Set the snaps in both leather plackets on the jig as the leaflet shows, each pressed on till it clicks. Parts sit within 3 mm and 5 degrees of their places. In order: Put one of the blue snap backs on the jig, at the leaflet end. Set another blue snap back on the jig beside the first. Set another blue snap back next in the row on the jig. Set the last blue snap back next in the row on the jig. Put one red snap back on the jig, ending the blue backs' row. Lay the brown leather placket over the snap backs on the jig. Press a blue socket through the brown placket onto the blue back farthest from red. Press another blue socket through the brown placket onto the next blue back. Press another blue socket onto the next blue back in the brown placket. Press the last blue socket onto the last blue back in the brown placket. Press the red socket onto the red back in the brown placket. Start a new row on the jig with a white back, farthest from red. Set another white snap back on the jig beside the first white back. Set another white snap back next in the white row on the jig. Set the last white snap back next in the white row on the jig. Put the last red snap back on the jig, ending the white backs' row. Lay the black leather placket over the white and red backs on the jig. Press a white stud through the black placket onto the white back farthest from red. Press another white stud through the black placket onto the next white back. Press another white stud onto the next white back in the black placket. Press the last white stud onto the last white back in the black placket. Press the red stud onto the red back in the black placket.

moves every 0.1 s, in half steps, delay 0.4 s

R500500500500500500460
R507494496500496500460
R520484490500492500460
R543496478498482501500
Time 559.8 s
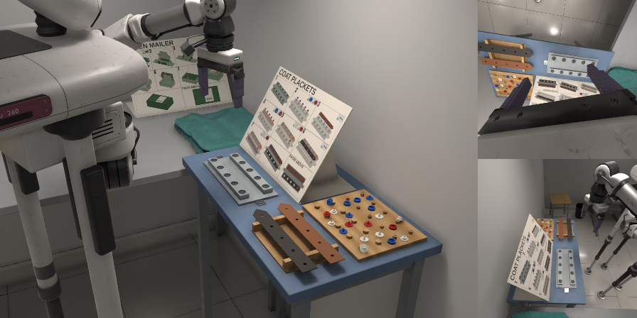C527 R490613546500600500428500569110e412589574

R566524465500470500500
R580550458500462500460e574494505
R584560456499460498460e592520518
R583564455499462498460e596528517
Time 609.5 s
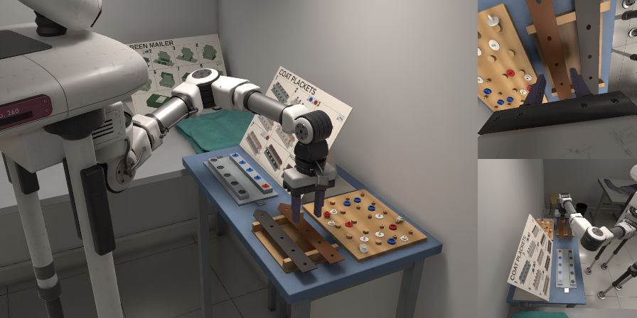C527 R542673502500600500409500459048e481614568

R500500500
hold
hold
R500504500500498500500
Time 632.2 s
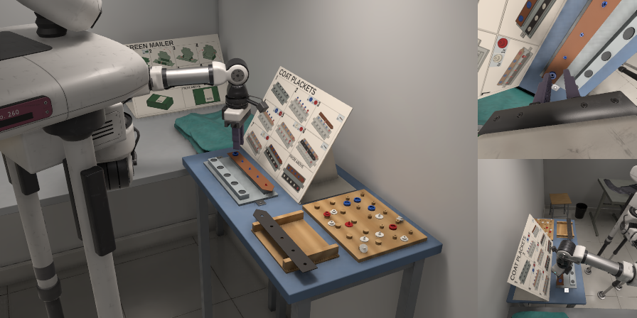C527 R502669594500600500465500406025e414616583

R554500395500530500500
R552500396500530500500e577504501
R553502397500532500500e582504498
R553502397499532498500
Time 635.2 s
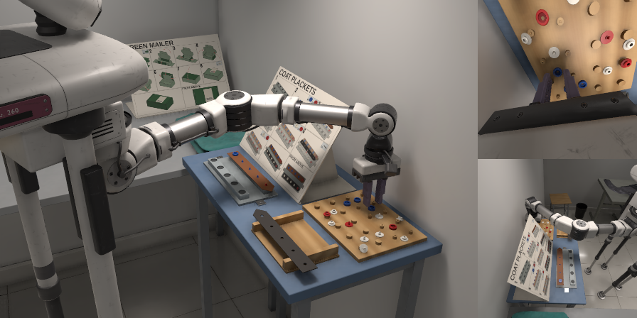C527 R587680531500600500406500465025e499622552

R500506500
hold
hold
R500500500500500500475
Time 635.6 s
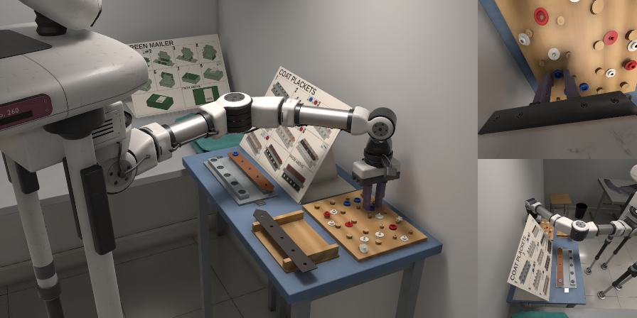C527 R587682531500600500406500465025e499624552

hold
hold
hold
hold
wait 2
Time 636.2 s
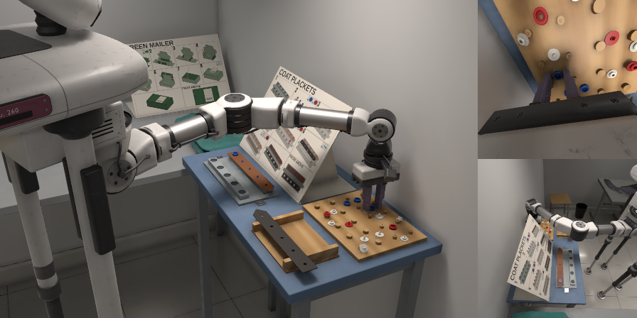C527 R587683531500600500406500465025e499624552

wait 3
R500488500
R498472501
R491448501
R477436498
R445440495
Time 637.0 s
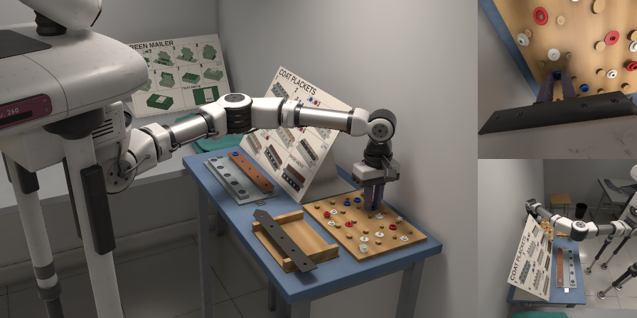C527 R587683531500600500406500465017e499624552

R413458494498498501500
R391480493498496501500
R386494492499496503500
R384502496499496503500
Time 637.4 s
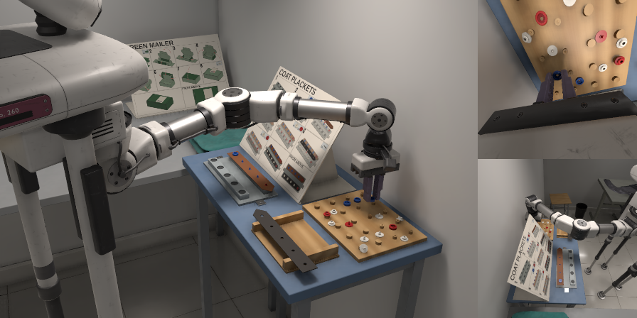C527 R584673531500600500406500465017e495618556

R385502502499496503500e417504555
R389502519498496501500e408506554
R396502538498496501500
R408502563499496503500
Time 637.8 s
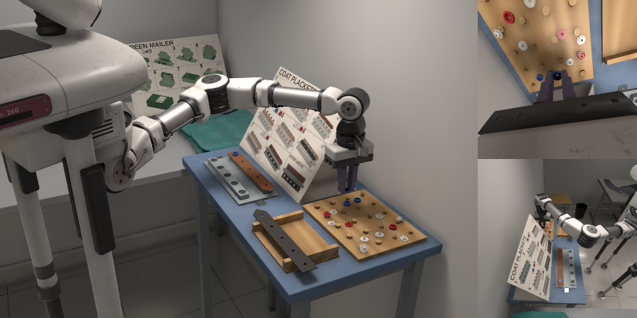C527 R563668529501600500407501463017e479615569

R420502579499496503500
R432502591
R437502595500496500500
R438500596500496500500
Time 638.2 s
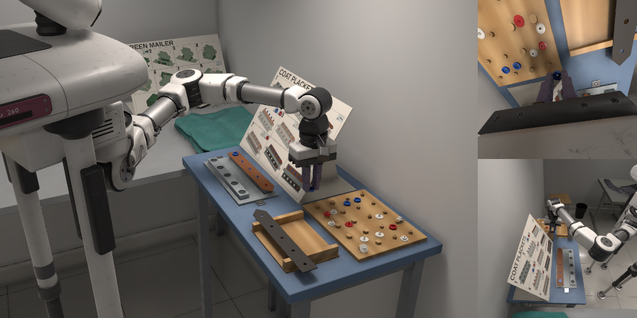C527 R542668534501600500408501461017e460615579

R438500596500496500500
R440500595501496502500
R440500595501496502500
R440500595500496500500
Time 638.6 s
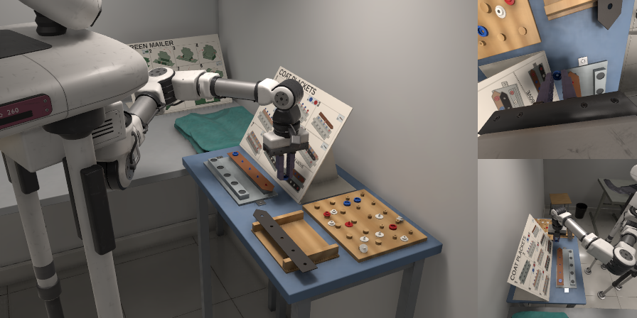C527 R528669552500600500409500458017e441617584

R440502595500496500500
R440508595502496499500
R444516588
R460528561
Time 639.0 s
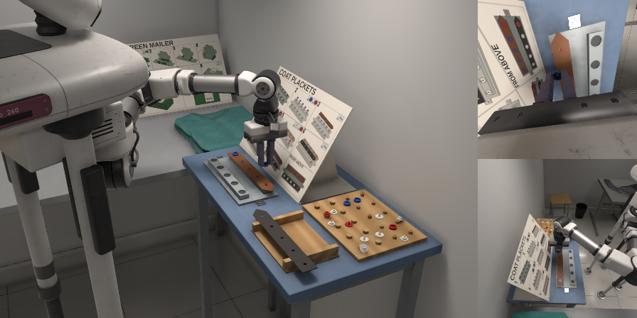C527 R516669571500600500410500456017e425618585

R480536532501498502500
R495530510
R499516503
hold
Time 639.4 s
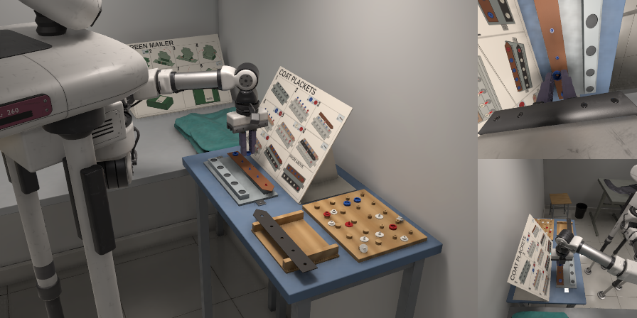C527 R504671589501600500411500454017e414620584

R501502497
hold
hold
hold
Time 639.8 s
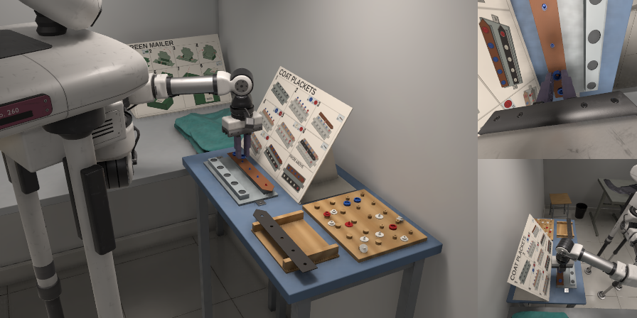C527 R503676592500600500412500453017e413622584

R500504500
R500510500
R500512500
R500510500
R500508500
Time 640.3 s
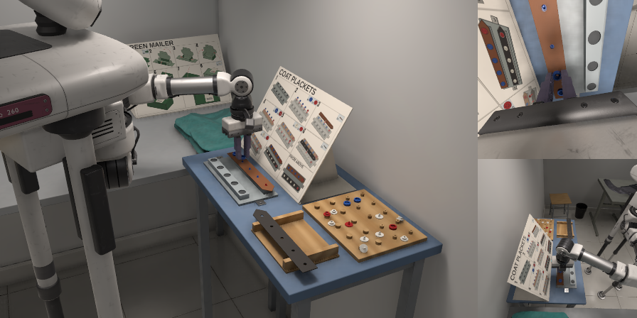C527 R503676592500600500412500453017e413622584

R500510500
R500516500
R500522500
R498530501
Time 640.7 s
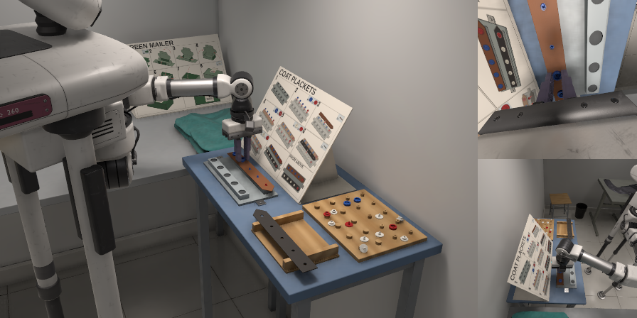C527 R503678592500600500412500453017e413623584

R498538501
R500540500e498528501
R500542500e498528501
R500544500e498526501
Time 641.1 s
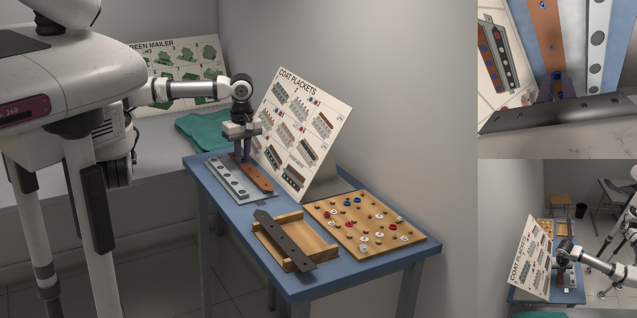C527 R503679592500600501412501453017e413624584

Re498520501
hold
hold
hold
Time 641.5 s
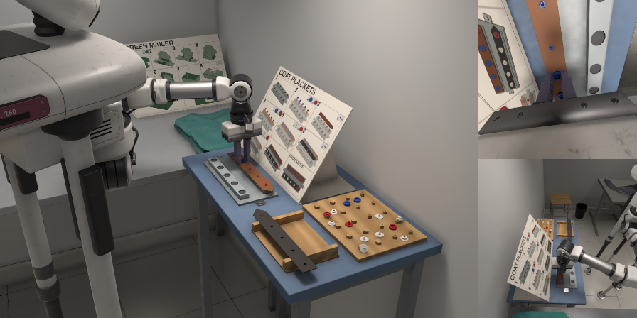C527 R503679592501600501412501453017e413625584

R500522500497500502500
R500504500497500502510
R500500500498500501508
hold
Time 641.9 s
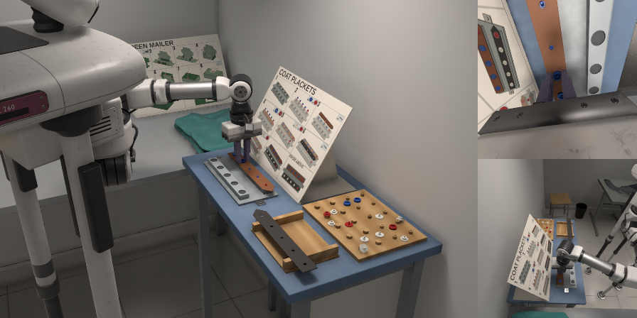C527 R503679592501600501412501453017e413626584

hold
hold
hold
hold
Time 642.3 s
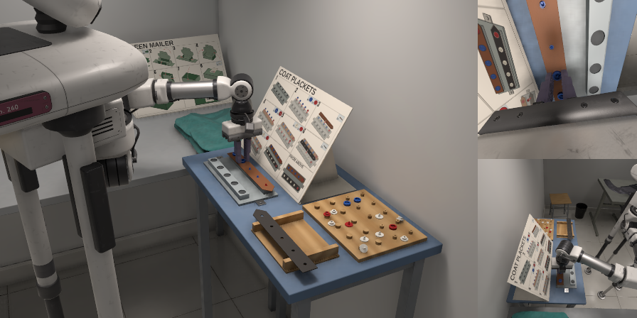C527 R503679592500600500411500453017e413625584

hold
R500488500
R502474496
R510456482
R519452459
R534462431
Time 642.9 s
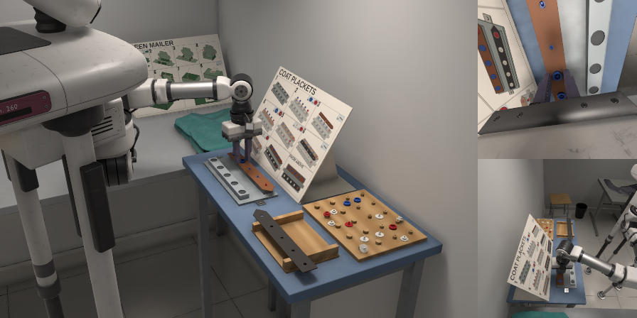C527 R503679592500600500412500453025e413625584

R546480412
R553494400498500501500
R553498397
R550500397
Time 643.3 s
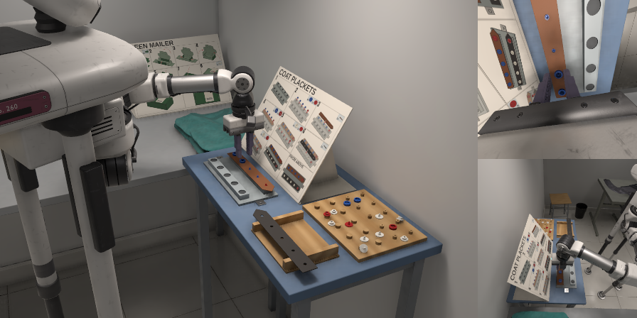C527 R506671587500600500412500453025e416620584

R550500397
R552502398e584498494
R553502397e585498491
R553500397e590498485
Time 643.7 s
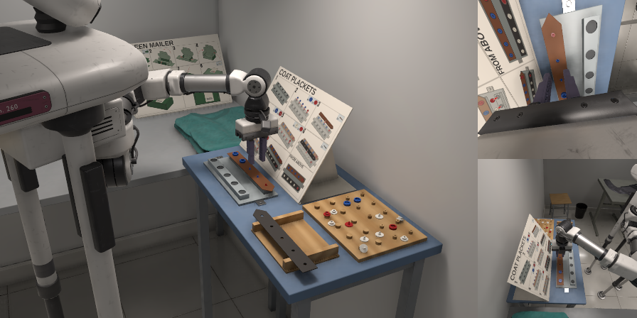C527 R516669567500600500412500453025e430618585

R554500402
R566500410
R580500428
R597500459
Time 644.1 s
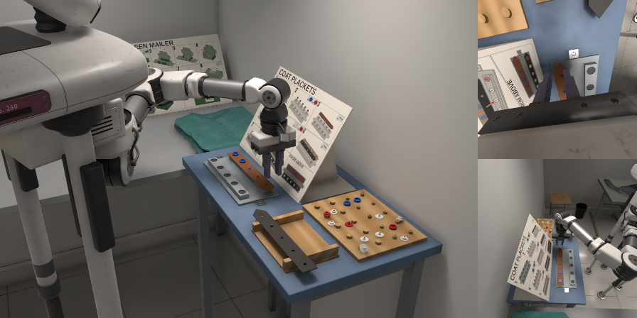C527 R525669549500600500412500453025e442617584

R609498492
R612500519
R610502532
R605516538
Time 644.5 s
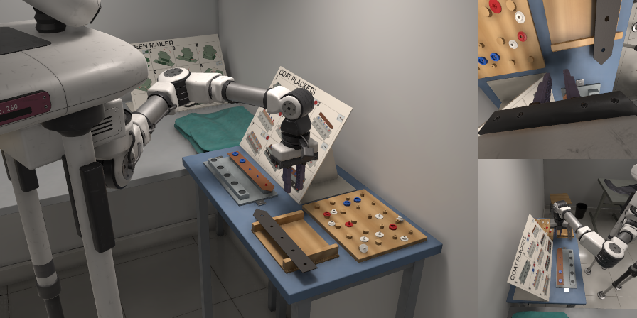C527 R540669530500600500412500453025e466615576

R594532535
R560546523
R526548512
R504534507501500497500
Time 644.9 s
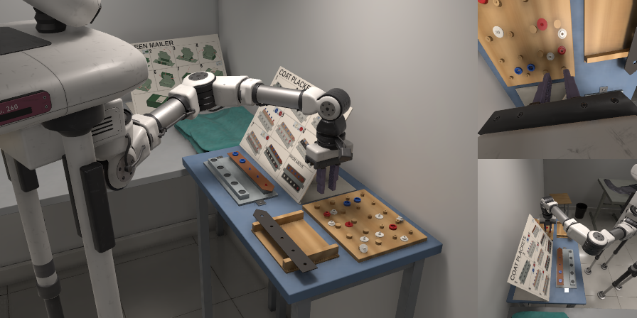C527 R562669533499600500412499453025e481616568

R499518503
R499506503
hold
R499502503
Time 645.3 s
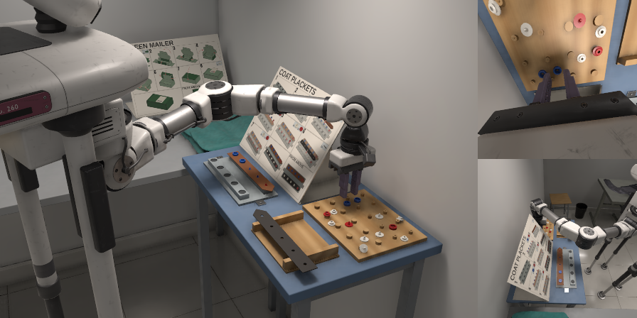C527 R572678536499600500412499453025e487621564

hold
hold
hold
R500508500
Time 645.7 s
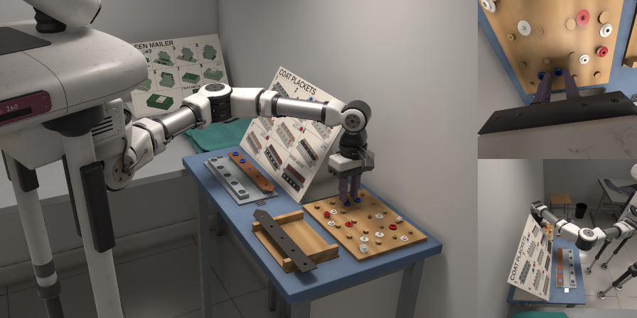C527 R572679537500600500412500453025e486621565

R499514498
R499518498
R500512500
R500508500
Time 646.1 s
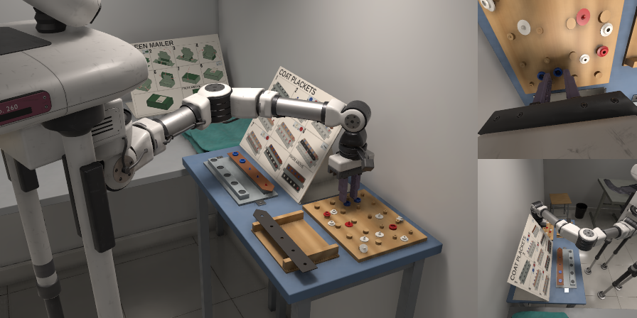C527 R572680537500600500412500453025e486622565

R500504500
hold
hold
R500500500500500500475
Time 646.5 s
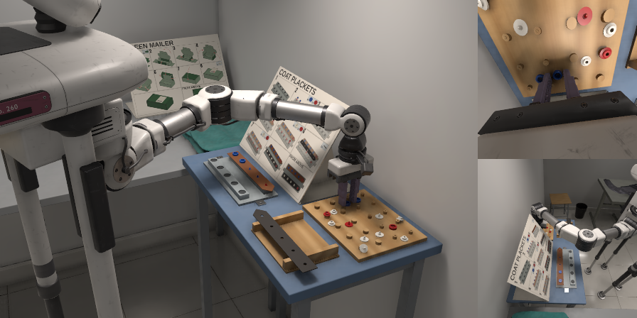C527 R572683537500600500412500453025e486623565

hold
hold
hold
hold
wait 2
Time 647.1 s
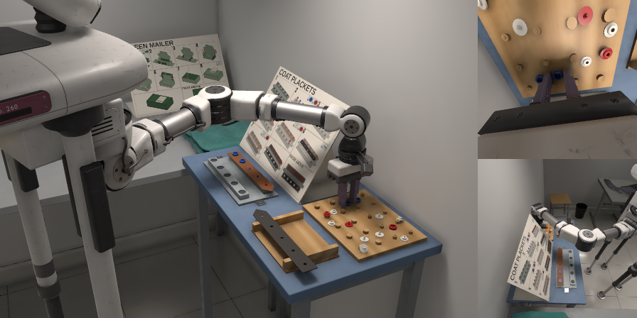C527 R572683537500600500412500453022e486623565

hold
R500488500
R497470499
R483446496
R463434490
R428446480
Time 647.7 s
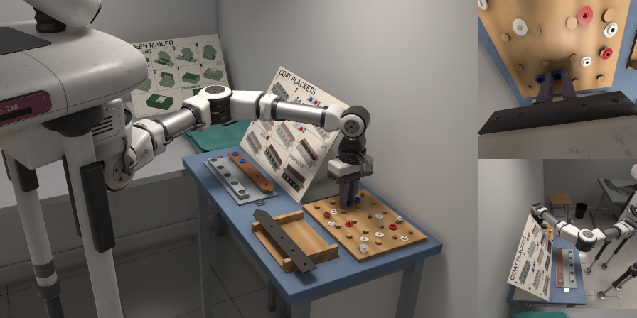C527 R572682537500600500412500453017e486623565

R399468472
R382490471
R379498477499500503500e421502543
R382502501
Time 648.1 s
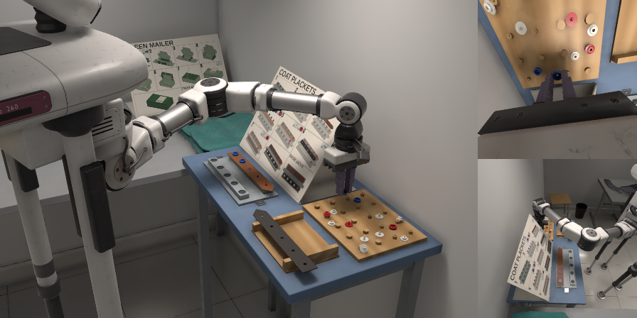C527 R565671535501600500412501453017e481617568

R390502532
R406502569
R423502592
R436502605
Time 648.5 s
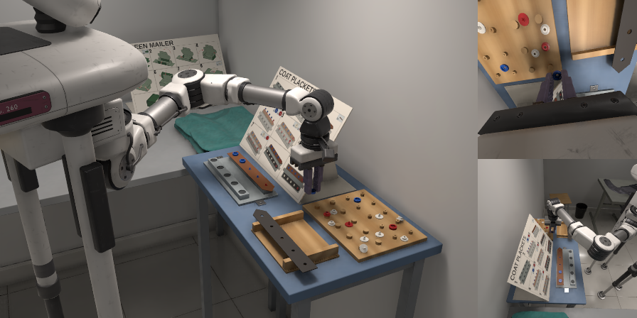C527 R542669531501600500412501453017e464616577

R443502608
R444500609
R444500609
R444504609
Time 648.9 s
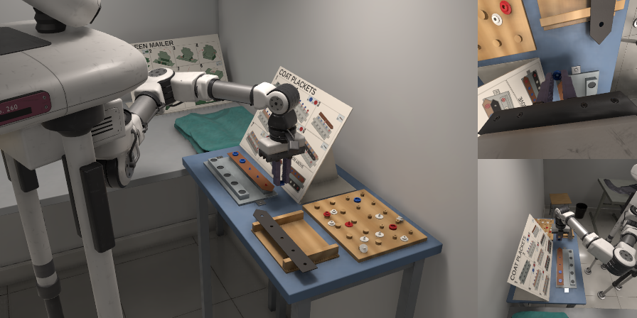C527 R526670547500600500412500453017e443617584

R448510604
R461522577
R477532543
R492528517
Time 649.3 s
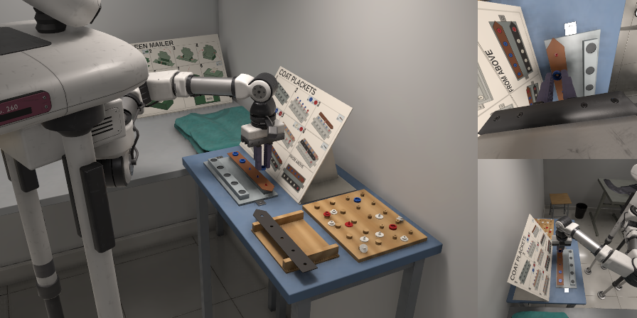C527 R514670569500600499412500453017e426619585

R499516506
hold
hold
hold
